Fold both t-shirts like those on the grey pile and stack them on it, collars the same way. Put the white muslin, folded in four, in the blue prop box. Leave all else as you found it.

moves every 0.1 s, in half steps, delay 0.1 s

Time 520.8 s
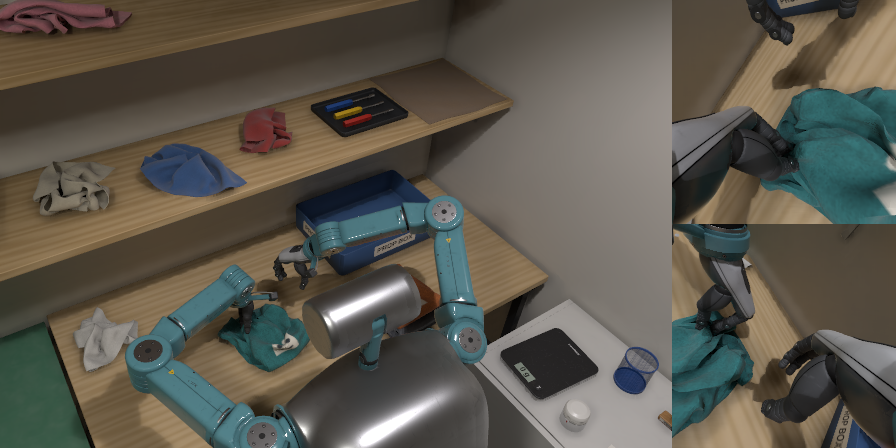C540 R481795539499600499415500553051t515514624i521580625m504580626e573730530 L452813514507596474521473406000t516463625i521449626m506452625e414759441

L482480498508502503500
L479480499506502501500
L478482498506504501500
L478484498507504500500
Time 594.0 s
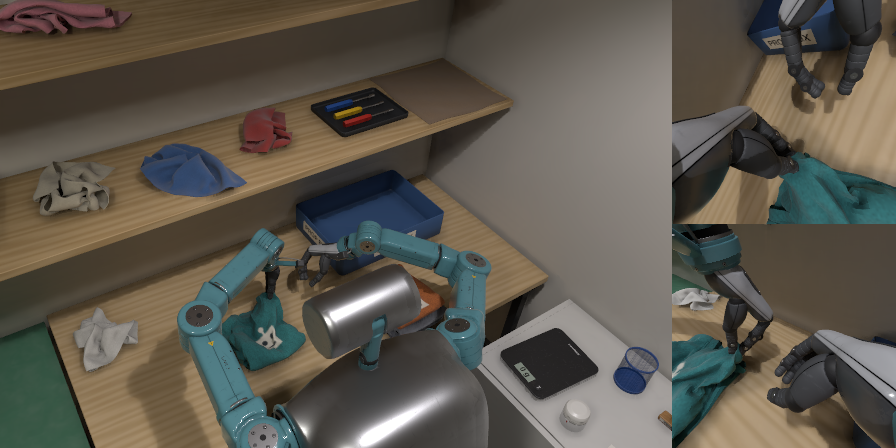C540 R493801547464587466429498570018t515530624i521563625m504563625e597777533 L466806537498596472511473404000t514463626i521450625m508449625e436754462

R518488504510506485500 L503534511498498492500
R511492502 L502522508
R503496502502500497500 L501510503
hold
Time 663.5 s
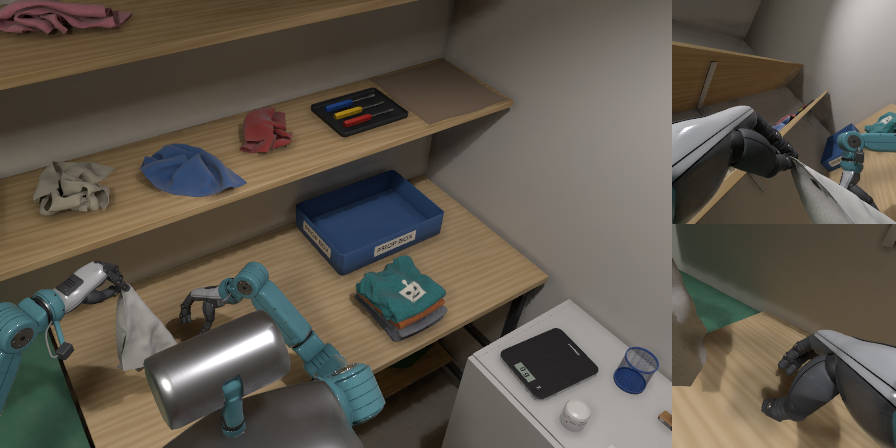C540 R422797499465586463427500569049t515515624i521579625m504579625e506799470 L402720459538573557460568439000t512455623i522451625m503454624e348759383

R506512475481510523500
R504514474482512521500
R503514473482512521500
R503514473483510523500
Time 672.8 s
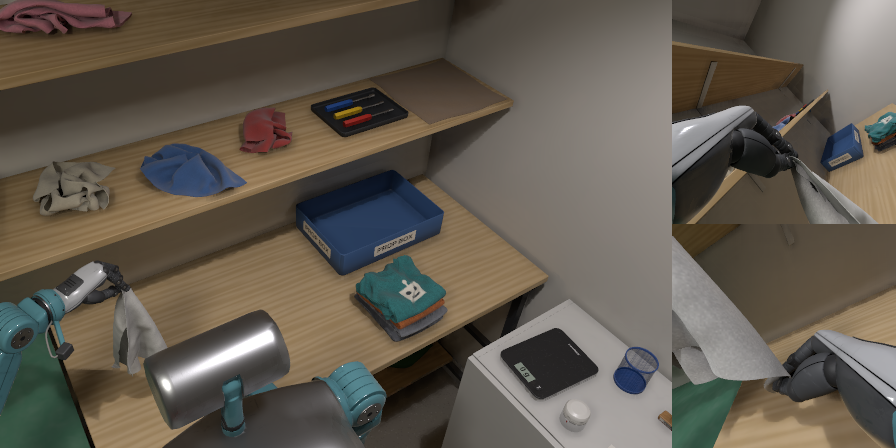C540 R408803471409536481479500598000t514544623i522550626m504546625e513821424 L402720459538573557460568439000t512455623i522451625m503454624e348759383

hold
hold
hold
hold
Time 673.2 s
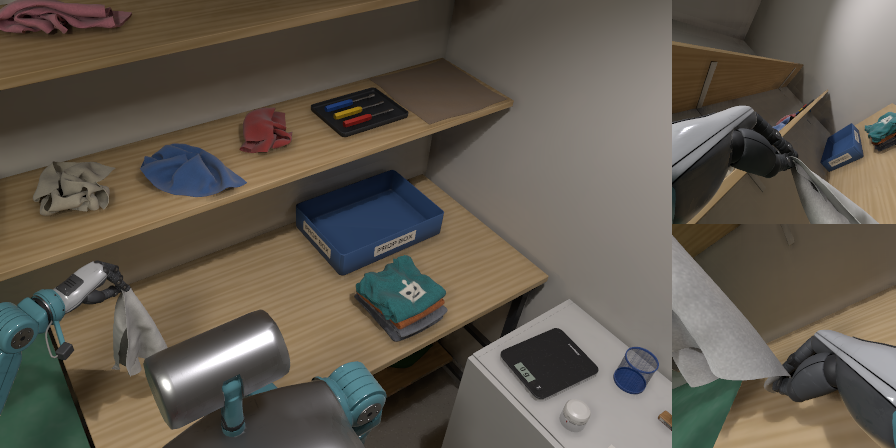C540 R408803471409536481479500598000t514544623i522550626m504546625e513821424 L402720459538573557460568439000t512455623i522451625m503454624e348759383

hold
hold
hold
hold
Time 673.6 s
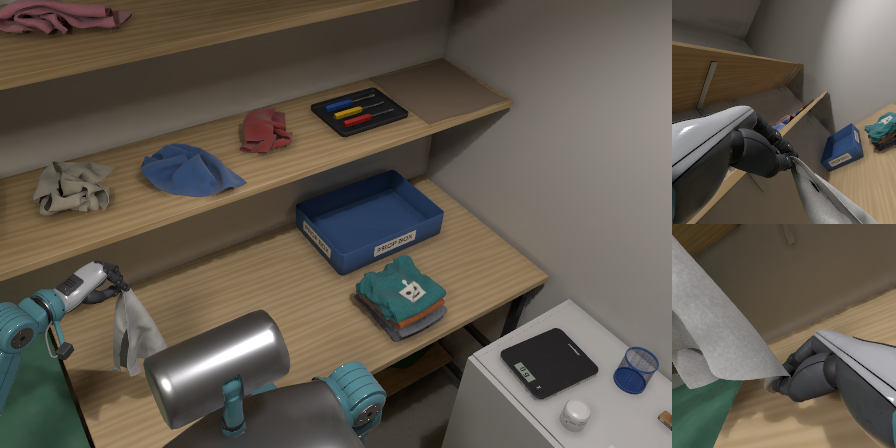C540 R408803471409536481479500598000t514544623i522550626m504546625e513821424 L402720459538573557460568439000t512455623i522451625m503454624e348759383

hold
R516490505501498498500e521498527 L495506497
R533482511502494497500e541494555 L490514494499500502500
R542476515502494494500e551490568 L486518491
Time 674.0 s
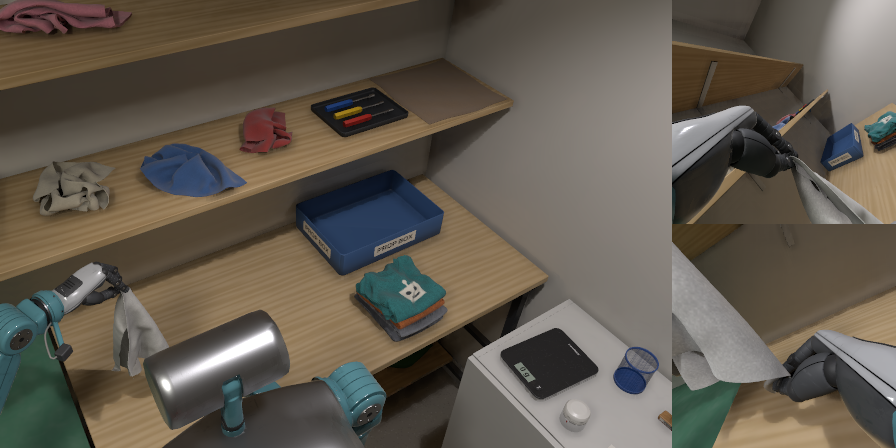C540 R410801471409537480478499598000t514544623i522550626m504546625e514820426 L401721458538573557460568439000t512455623i522451625m503454624e348760382

R546472517502494494500e546486562 L486520491499500502500
R544466516502494494500 L485522490499500502500
R544462516502492494500 L485524490496500502500
R542458515500492493500 L483526489
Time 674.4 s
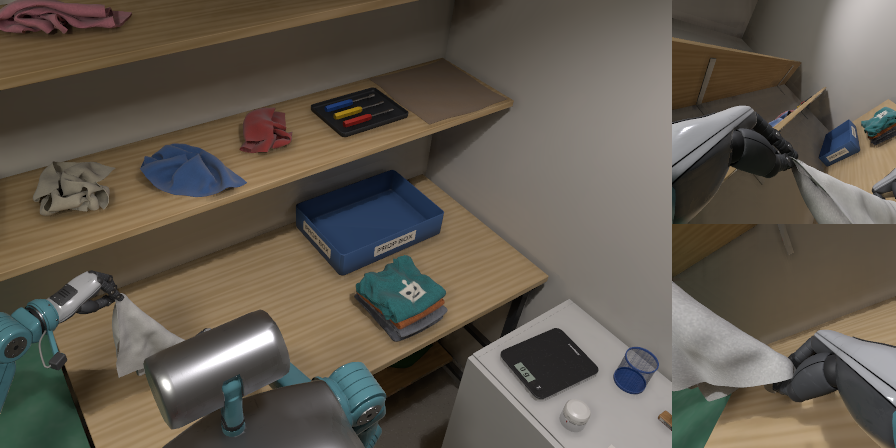C540 R420795475412541476474499596000t514544623i522550626m504546625e524818438 L398725456537574556459567438000t512455623i522451625m503454624e347763378

R541454517501492491500 L482530491
R537448516503494492500e527464569 L482532491496500502500
R537442516503496492500 L482532491
R536438518503496492500 L482534491496498502500
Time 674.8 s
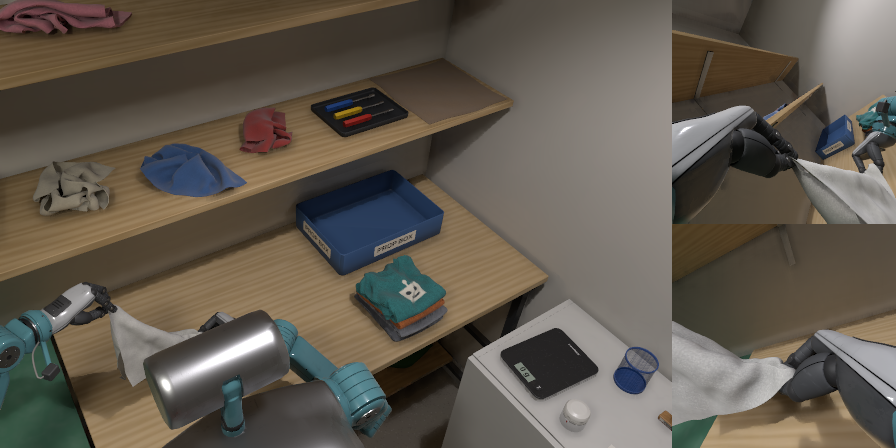C540 R428785478416547473469500595000t514544623i522550626m504546625e529812451 L394732454536576554458565437000t512455623i522451625m503454624e346766373

R533434519503496492500 L479538492496496502500
R531428518503496492500 L479540492496496502500
R530426517503498492500 L481540493496498502500
R524424515504498490500 L485540493496498502500
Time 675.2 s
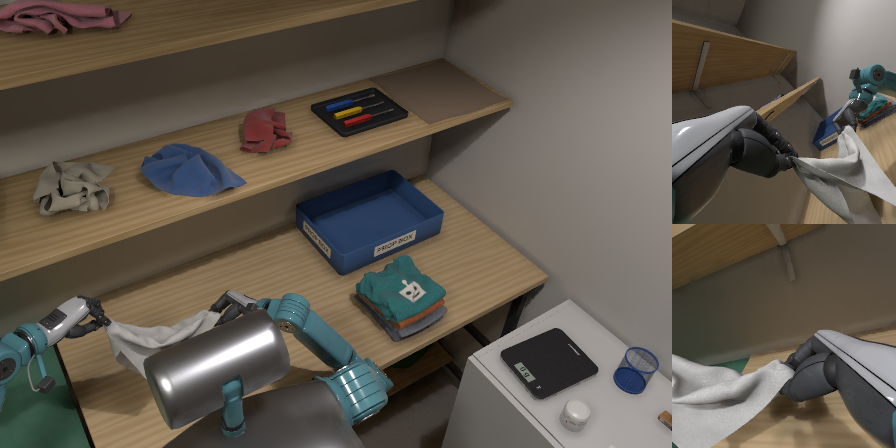C540 R436770482419552472467500594000t514544623i522550626m504546625e530804464 L390740452533578553458563434000t512455623i522451625m503454624e346770367

R519424512504496490500 L487542494496496502500
R514424509503496492500 L490542496496496502500
R507426504503498492500 L494542498496498502500
R501426503502498494500 L497542501496498502500
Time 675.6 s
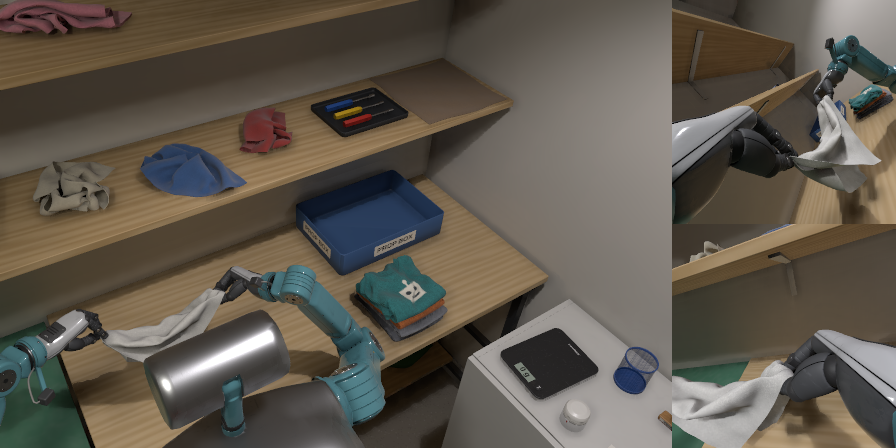C540 R440754484423558471465500594000t515544623i522551626m504545625e526791478 L387749451531580552459561432000t512455623i522451625m503454624e347774361

R497428501502500494500 L497540501497496501500
R497432498502500494500e483420541 L500540500497496501500
R495432497503500495500e504408538 L500538500
R492434497502500497500e505412529 L499538502498498503500
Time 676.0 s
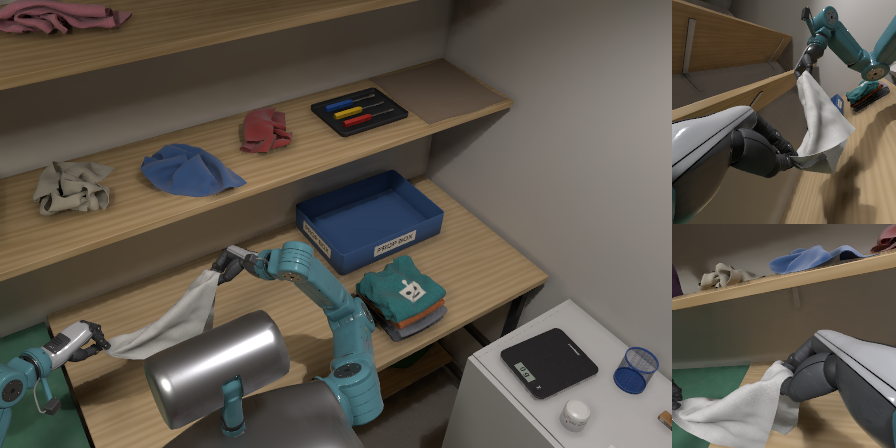C540 R439739484426562472464500593000t515544623i522551626m504545625e519775487 L387758451529581551460559430000t512455623i522451625m503454624e348778357

R489438498502500497500e499418521 L498536503498496503500
R488442497500500496500e493424515 L499534502497496501500
R488444497500500496500e484432511 L499532502497498501500
R486448496502500497500e484438506 L501530503497498501500
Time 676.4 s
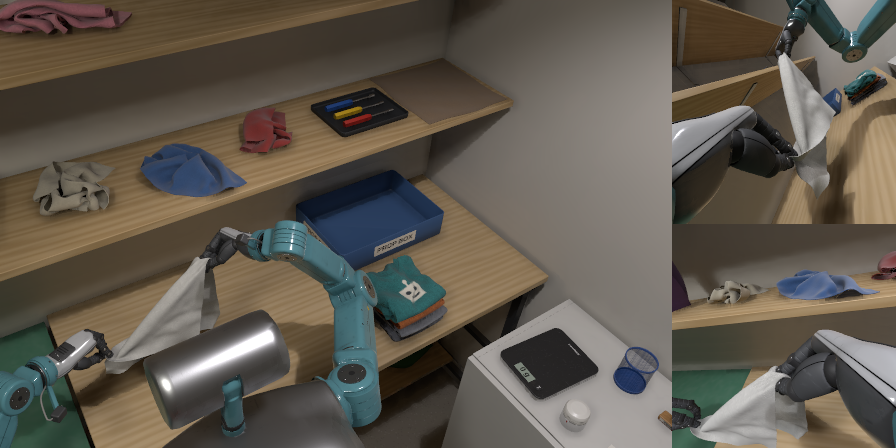C540 R437726483429564473465500593000t515544623i522551626m504545625e519757492 L387765452527582550461557428000t512455623i522451625m503454624e349780354

R484456495e491444504 L498526503
R492472497501500498500e499464502 L499516502
R498490499
hold
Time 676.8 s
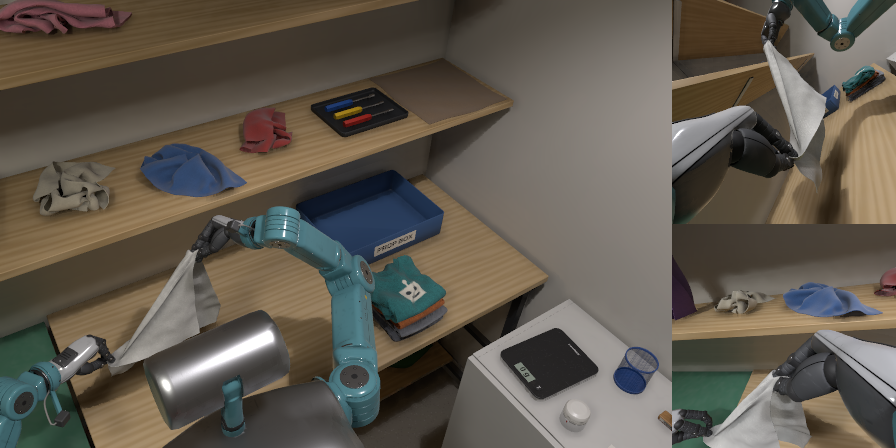C540 R435719482430566473464500593000t515545623i522551626m504545625e517746493 L387770452527582550461557427000t512455623i522451625m503454624e350782353

hold
hold
hold
hold
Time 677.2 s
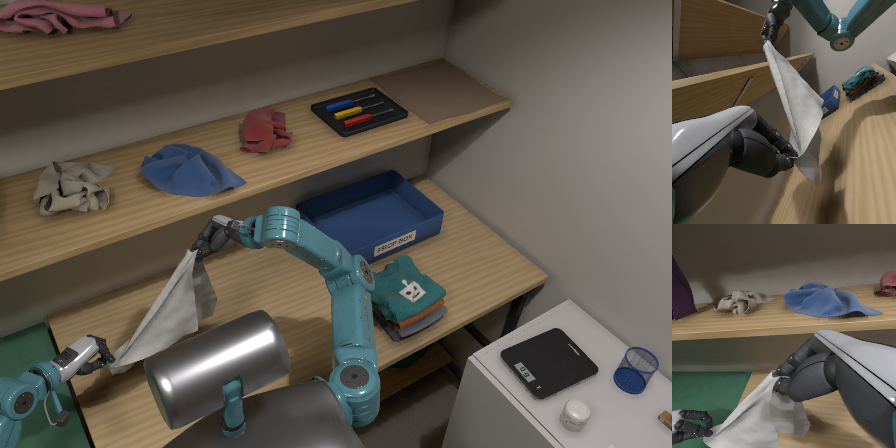C540 R435719482430566473464500593000t515544623i522551626m504545625e517746493 L387770452527583550461556427000t512455623i522451625m503454624e350782353

hold
hold
hold
hold
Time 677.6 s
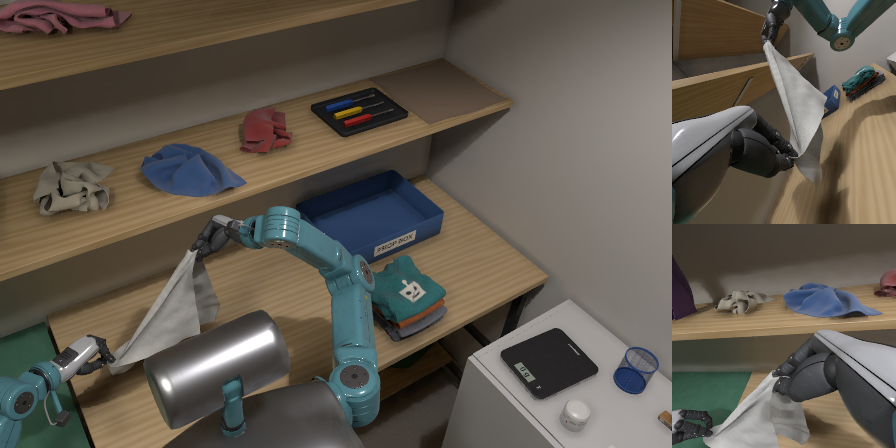C540 R435719482430566473464500593000t515544623i522551626m504545625e517746493 L387770452527583550461556427000t512455623i522451625m503454624e350782353

hold
hold
hold
hold
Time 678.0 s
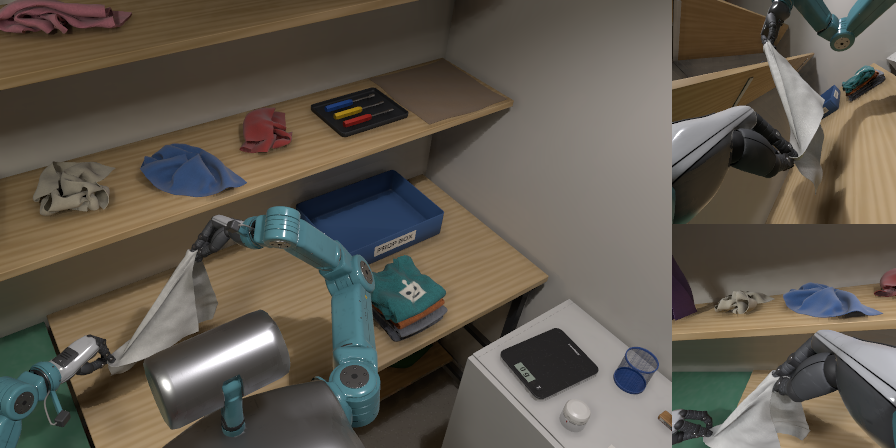C540 R435719482430566473464500593000t515544623i522551626m504545625e517746493 L387770452527583550461556427000t512455623i522451625m503454624e350782353

hold
hold
hold
hold
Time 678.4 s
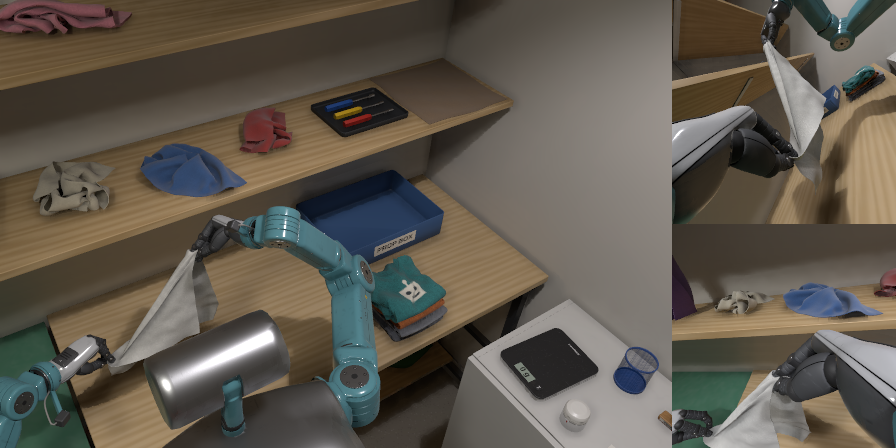C540 R435719483430566473464500593000t515544623i522551626m504545624e517746493 L387770452527583550461556427000t512455623i522451625m503454624e350782353

hold
hold
hold
hold
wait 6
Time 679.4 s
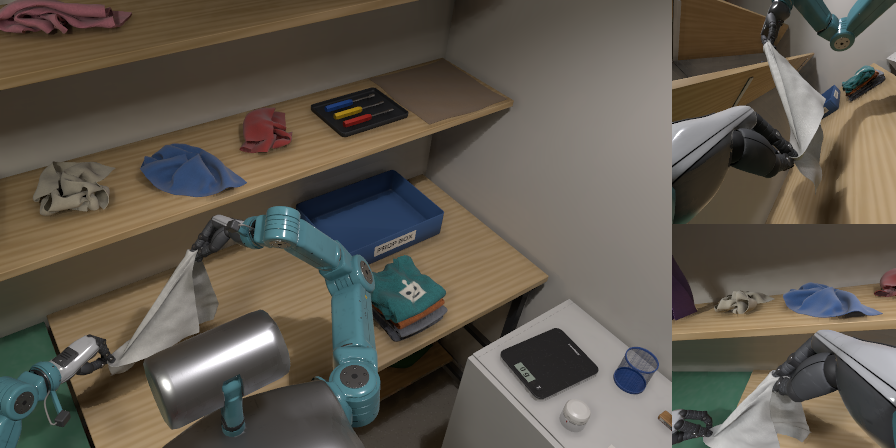C540 R435719482430566473464500593000t515544623i522551626m504545625e517746493 L387770452527583550461556427000t512455623i522451625m503454624e350782353

L505506503
L508512505
L512514508
L515516507
L516518508
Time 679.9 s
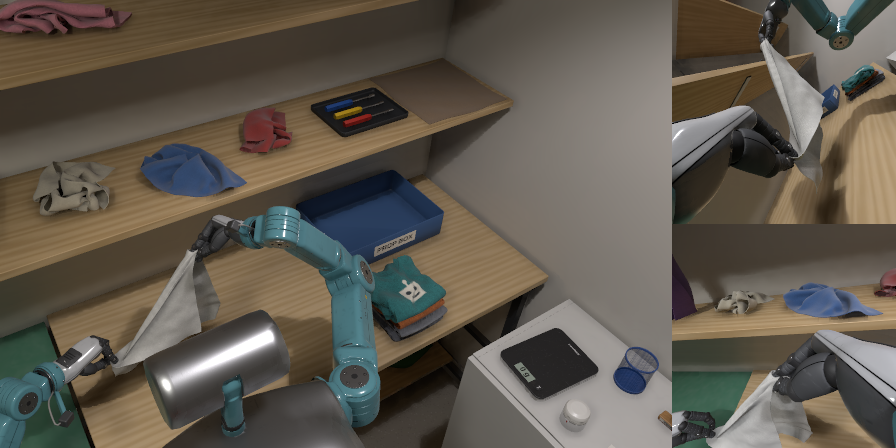C540 R435719482430566473464500593000t515544623i522551626m504545625e517746493 L388772453527583550461556427000t512455623i522451625m503454624e351784353

L514518509
L512516508500498500500
L510512506
L507508504
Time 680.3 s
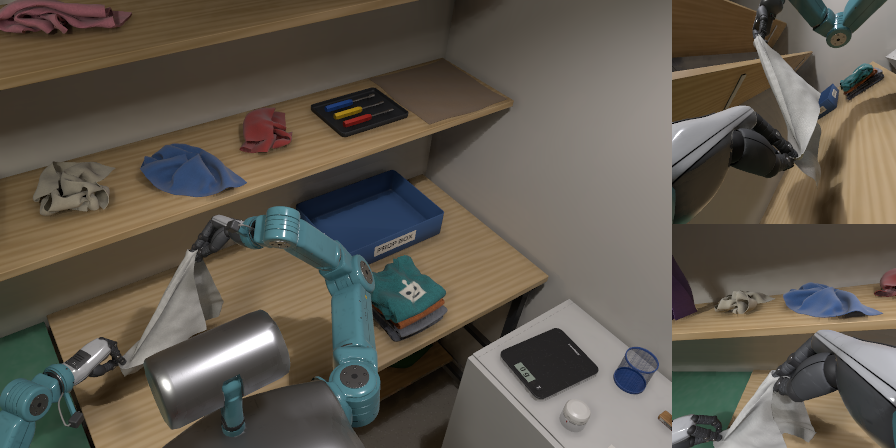C540 R435719483430566473464500593000t515544623i522551626m504545625e517746493 L391775455526583550461556427000t512455623i522451625m503454624e352786355

hold
hold
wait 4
Lt507475488i497519491m502505496
Lt504500498i499498499m501488502
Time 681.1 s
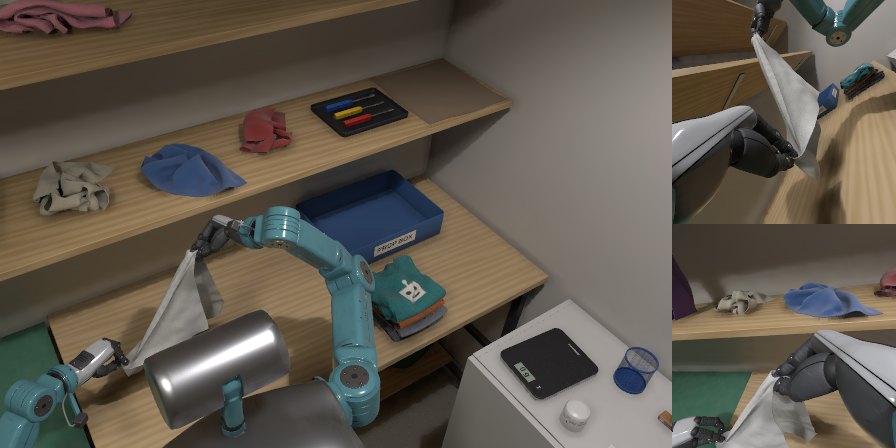C540 R435719482430566473464500593000t515544623i522551626m504545625e517746493 L392776455526582550462557427000t512455623i522451625m503454624e353787355

L498500499t503523502i500476501m500471503
Lt504531502i500469500m500473501
Lt503532501i499471498m501480499
Lt501516499i499487498m501490498
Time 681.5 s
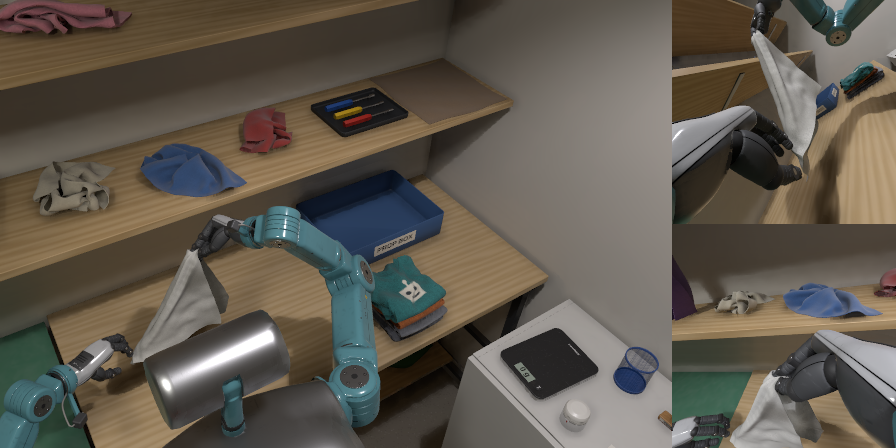C540 R435719483430566473464500593000t515544623i522551626m504545625e517746493 L392776455526583550462556427037t515478625i522426626m503427626e353786355

L499500502t500505499i500497499
Li500501501
L500500500t500499500
hold
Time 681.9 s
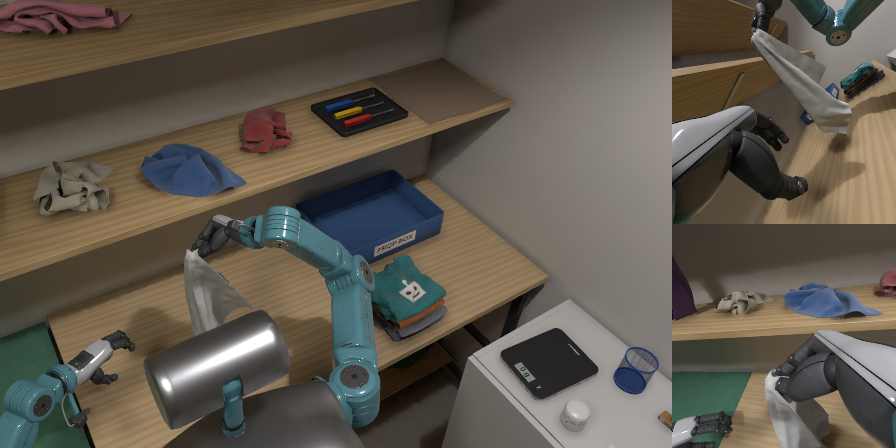C540 R435719483430566473464500593000t515544623i522551626m504545625e517746493 L392776455526583550462556427054t515488624i521418625m504420625e353786355

Li500501500
hold
hold
hold
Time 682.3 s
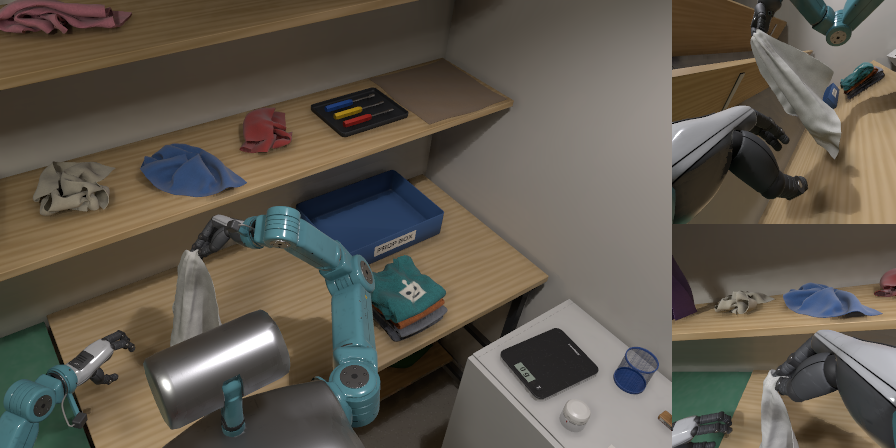C540 R435719483430566473464500593000t515544623i522551626m504545625e517746493 L392776455526582550462557427053t515487624i521419625m504420625e353786355

hold
hold
L498502499495498497500
L499502497489496491500
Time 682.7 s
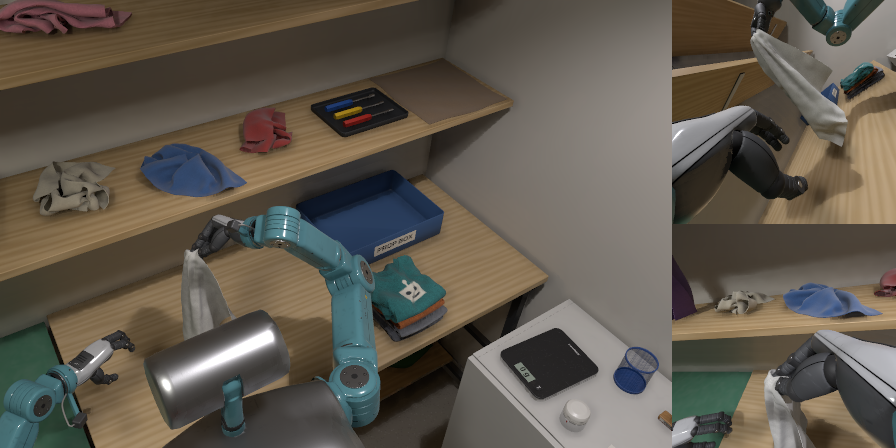C540 R435719483430566473464500593000t515544623i522551626m504545625e517746493 L392776455526583550462556427053t515487624i521419625m504420625e353786355

L498504496486494489500
L498504496486492489500
L498504496485492486500
L498504496484492485500
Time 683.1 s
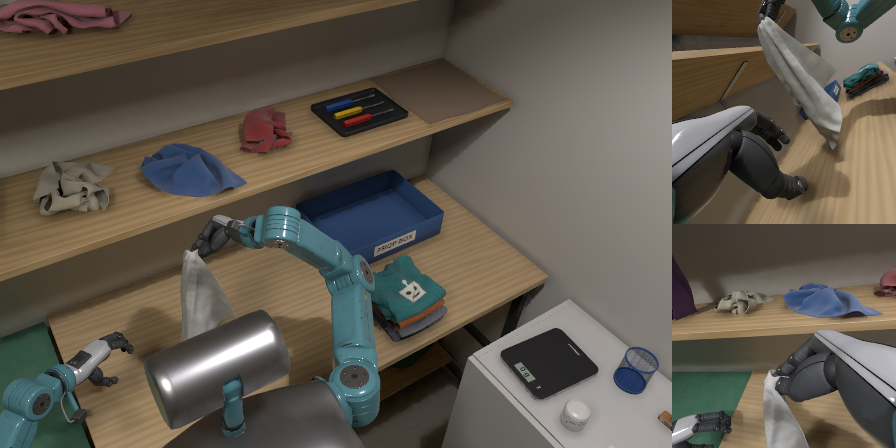C540 R435719483430566473464500593000t515544623i522551626m504545625e517746493 L391777454531585543470552420053t515487624i521419625m504420625e352786355

L498504496484490485500
L499506497484490485500
L499506497482490484500
L497506498480490483500
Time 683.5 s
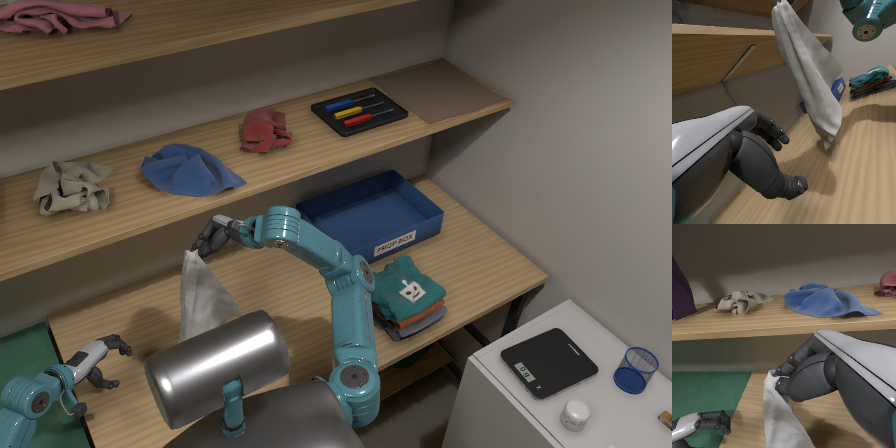C540 R435719483430566473464500593000t515544623i522551626m504545625e517746493 L391779453539586535482544412053t515487624i521419625m504420625e352785356

L497506498480490483500
L498506499481490481500
L498506499480488480500
L497508501479488482500
